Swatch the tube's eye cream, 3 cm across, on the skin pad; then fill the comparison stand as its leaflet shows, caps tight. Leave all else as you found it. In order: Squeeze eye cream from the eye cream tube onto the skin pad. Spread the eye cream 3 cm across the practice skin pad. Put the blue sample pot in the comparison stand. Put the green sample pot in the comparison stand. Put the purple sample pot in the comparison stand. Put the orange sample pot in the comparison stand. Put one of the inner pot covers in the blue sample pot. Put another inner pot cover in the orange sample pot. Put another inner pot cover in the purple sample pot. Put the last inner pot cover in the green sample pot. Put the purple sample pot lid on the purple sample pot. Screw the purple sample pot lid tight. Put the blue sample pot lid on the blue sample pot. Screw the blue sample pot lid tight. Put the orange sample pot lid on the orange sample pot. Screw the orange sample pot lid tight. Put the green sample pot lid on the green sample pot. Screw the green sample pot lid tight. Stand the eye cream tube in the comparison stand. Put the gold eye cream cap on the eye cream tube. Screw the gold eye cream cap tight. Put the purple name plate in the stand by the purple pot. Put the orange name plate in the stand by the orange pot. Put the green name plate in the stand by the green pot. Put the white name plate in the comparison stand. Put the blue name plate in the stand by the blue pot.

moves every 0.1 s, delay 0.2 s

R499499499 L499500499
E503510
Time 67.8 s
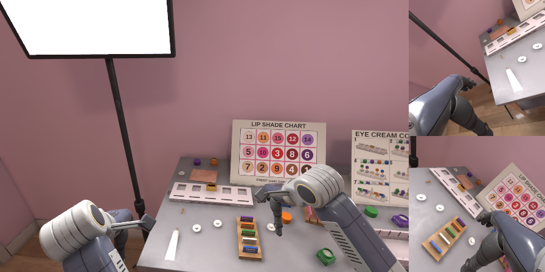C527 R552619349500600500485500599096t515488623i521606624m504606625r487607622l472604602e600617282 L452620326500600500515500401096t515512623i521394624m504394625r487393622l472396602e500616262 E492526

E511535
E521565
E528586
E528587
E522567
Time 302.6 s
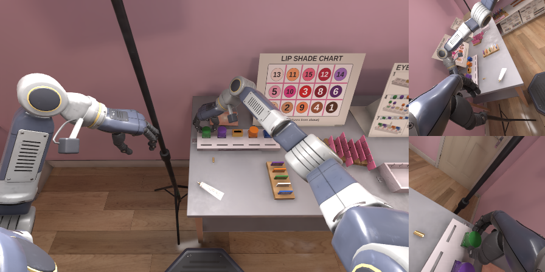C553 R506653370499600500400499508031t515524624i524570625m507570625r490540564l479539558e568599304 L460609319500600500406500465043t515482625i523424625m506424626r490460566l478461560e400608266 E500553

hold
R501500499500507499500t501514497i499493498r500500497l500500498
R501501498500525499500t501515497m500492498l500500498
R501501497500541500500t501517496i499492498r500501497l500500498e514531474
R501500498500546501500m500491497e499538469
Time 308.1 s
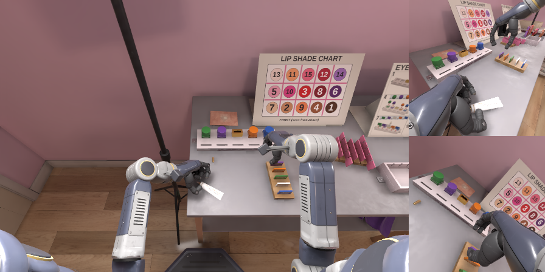C553 R566643332499600500491500600043t514518624i523576625m507576626r490540566l479539560e563635242 L504660315553579470451500413020t517477606i517428608m506456574r490460567l479461560e462634232 E500553

R526500482500495499500
R518499487499497500500
R511499492499498500500
R504500496
R501500498
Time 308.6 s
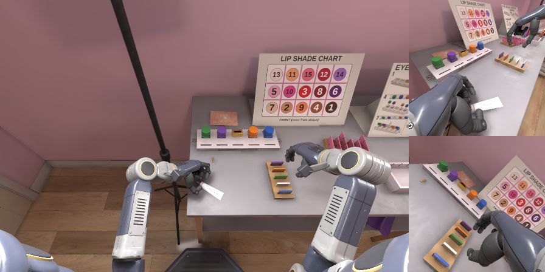C553 R580643322500600500481500598043t514518624i523576625m507576626r490540566l479539560e561635241 L504660315553579470451500413020t517477606i517428608m506456574r490460567l479461560e462634232 E500553

hold
hold
hold
hold
R498500500
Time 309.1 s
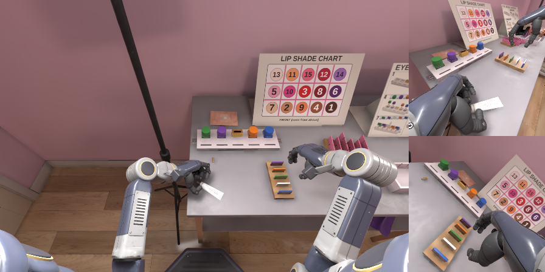C553 R581643322500600499480501598043t514518624i523576625m507576626r490540566l479539560e562635241 L504660315553579470451500413020t517477606i517428608m506456574r490460567l479461560e462634232 E500553

hold
hold
hold
L499504499
L499508500
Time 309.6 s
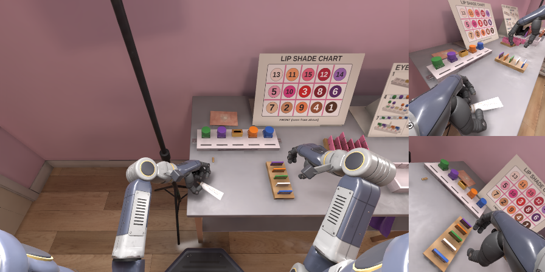C553 R581643322500600499481501598043t514518624i523576625m507576626r490540566l479539560e561635241 L504660315553579470451500413020t517477606i517428608m506456574r490460567l479461560e462634232 E500553

L500511500
L499513500500501500500
L500511499
L499507499t500499500r500500499
L499504499t500498499i500503499m500500499l500500499
